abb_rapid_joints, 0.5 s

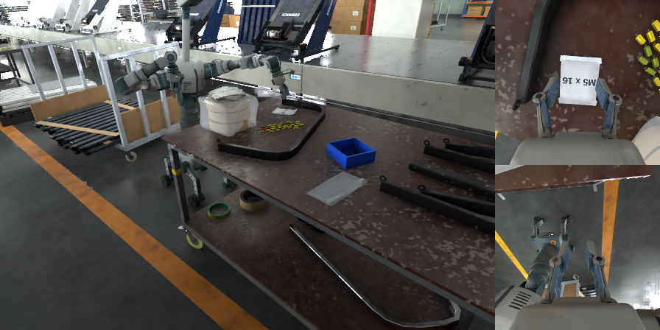R joints 125 64 -75 115 -66 115 -122, 417 -304 978, 0 0 -100, -1 -100 0, 28. L joints 120 21 -100 46 85 -82 53, 776 260 907, 36 18 -91, 46 -89 1, 65. Torso joints 160. Base. Camera 2102 -1219 1522, -66 57 -49, 67 74 -5
T_ROB_R: MoveAbsJ [125.5,63.6,-75.2,115.0,-65.9,115.3,-121.6], vmax, fine, tool0;
T_ROB_R: g_MoveTo 27.8;
T_ROB_L: MoveAbsJ [120.4,21.1,-99.9,46.5,84.6,-81.5,52.5], vmax, fine, tool0;
T_ROB_L: g_MoveTo 65.1;
Set_torso [160.3];
Set_base [0.0,0.0,0.0];

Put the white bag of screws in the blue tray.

T_ROB_L: MoveAbsJ [117.5,23.8,-100.1,53.8,82.2,-79.0,57.3], vmax, fine, tool0;
Set_base [0.0,-0.2,0.0];
